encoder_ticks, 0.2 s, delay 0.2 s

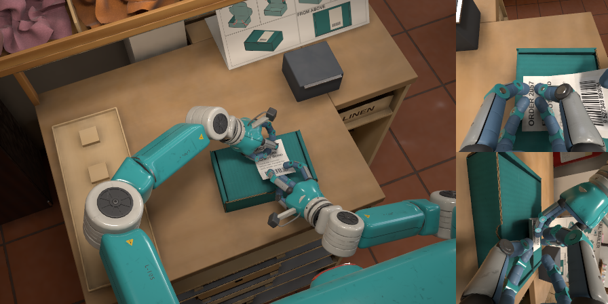R joints 34 17 -63 125 -18 -91 116, 417 -15 101, 87 22 -45, 45 -73 52, 22, tips 0 -7 123, 28 0 123, 0 28 123, -8 0 123. L joints 86 31 -92 73 -50 42 -102, 511 -26 83, -4 -64 -77, -75 -48 45, 14, tips 0 13 123, 14 0 123, 0 -14 123, -14 0 123. Torso joints 467. Base. Camera -1 225 1168, 43 -13 -89, -33 -94 -2
2440,2241,1331,3474,1838,1013,3364,22,0,-7,123,28,0,123,0,28,123,-8,0,123,3026,2399,1001,2880,1475,2525,890,14,0,13,123,14,0,123,0,-14,123,-14,0,123,467,0,0,2048

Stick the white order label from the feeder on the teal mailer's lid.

2438,2240,1329,3476,1836,1011,3363,20,0,-6,123,28,0,123,0,29,123,-6,0,123,3013,2390,998,2865,1473,2529,879,42,0,14,123,14,0,123,0,-42,130,-36,0,129,466,0,0,2048
